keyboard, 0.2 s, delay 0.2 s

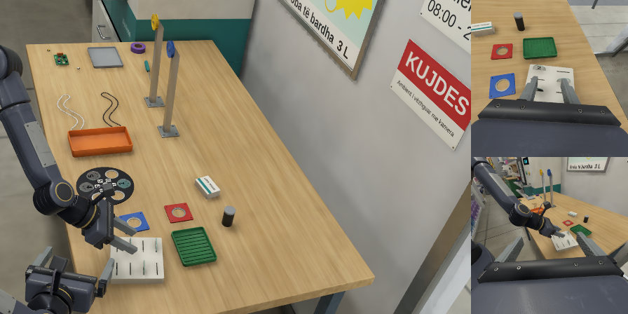R -148 864 719, 11 27 96, 99 -2 -11, 110. L -70 1033 938, 77 62 13, 17 0 -99, 47. Camera 1109, 11 61 78, 98 -18 0

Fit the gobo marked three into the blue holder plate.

L> d5 f3 s8
